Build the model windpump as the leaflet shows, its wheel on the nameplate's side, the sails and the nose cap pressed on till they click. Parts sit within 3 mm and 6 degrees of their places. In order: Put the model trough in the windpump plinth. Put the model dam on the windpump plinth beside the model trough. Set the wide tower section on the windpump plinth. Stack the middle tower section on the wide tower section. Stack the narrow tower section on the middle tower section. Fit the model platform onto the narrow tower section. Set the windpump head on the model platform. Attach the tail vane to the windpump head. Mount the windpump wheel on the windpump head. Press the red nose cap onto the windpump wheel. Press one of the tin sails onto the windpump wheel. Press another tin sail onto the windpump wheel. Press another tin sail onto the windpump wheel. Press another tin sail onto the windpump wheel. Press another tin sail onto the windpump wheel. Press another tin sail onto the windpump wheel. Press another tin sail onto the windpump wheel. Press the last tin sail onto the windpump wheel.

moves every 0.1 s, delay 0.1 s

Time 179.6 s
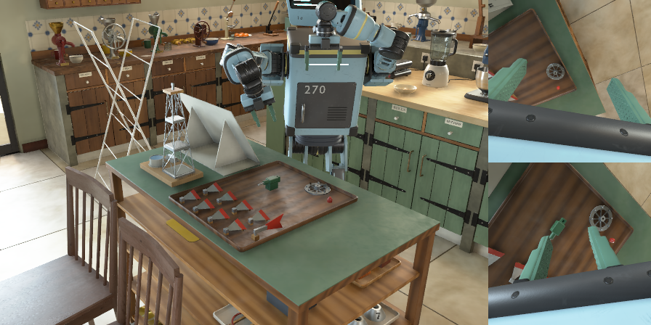C524 R520645657534591525594469484050e489595719 L573604704501600500600499499110e643580713

R504552490510532511500
R501555491509532511500
R499559492508532512500
R498560494507531512500
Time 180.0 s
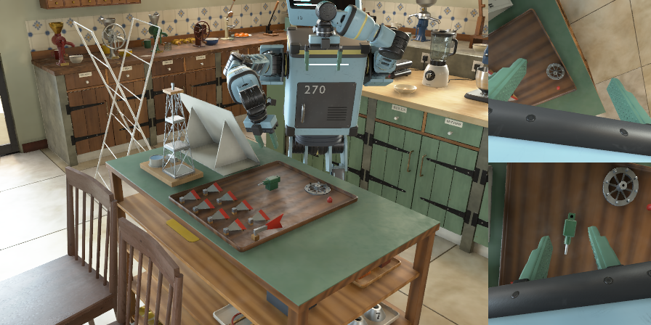C524 R521668653530592523578490438050e493605715 L573604704501600500600499499110e643580713

R500551498505523509500
R501537501502514506500
R502519501500507503500
R501507500500502501500
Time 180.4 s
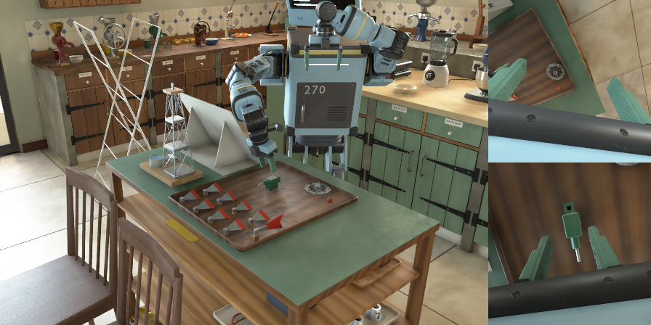C524 R521685652527594521562500421050e494612714 L573604704501600500600499499110e643580713

hold
hold
R503510501500500499500
R506521502499501499500
